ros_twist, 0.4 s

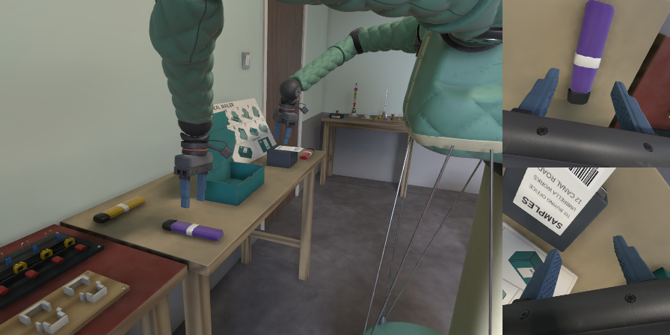R 608 -341 912, 16 -1 -99, -73 67 -13, 64. L 687 291 873, 1 14 -99, 7 99 14, 64. Base. Camera 295 978 1202, 31 -90 -30, -95 -32 0

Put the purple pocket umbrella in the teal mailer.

right_twist: {linear: {x: -0.073, y: -0.219, z: -0.026}, angular: {x: -0.08, y: 0.21, z: 0.99}}
right_gripper: {position: 0.064}
left_twist: {linear: {x: 0.000, y: -0.004, z: 0.002}, angular: {x: 0.00, y: 0.00, z: 0.00}}
left_gripper: {position: 0.064}
cmd_vel: {linear: {x: 0.000, y: 0.000}, angular: {z: 0.000}}
